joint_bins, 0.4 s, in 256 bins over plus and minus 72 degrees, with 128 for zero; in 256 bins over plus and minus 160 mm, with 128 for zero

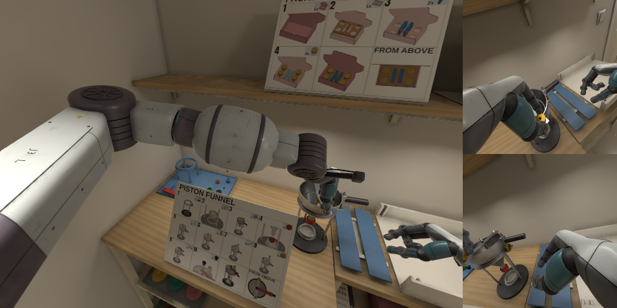R joints 58 100 -80 119 17 1 125, 518 -445 175, 27 71 -65, 93 -36 0, 10, tips 21 37 153, 23 80 154, 8 54 93. L joints 108 16 -101 109 60 -54 82, 569 -248 266, -12 -22 -97, -87 49 -1, 9, tips 22 -36 153, 24 -75 155, 8 -55 79. Torso joints 552. Base. Camera 139 10 695, 85 9 -52, 10 -99 0

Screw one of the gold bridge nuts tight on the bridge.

128 128 128 128 128 128 128 22 128 128 128 128 128 128 128 128 128 128 129 127 115 174 149 52 0 128 128 128 128 128 128 128 128 128 128 128 128 128
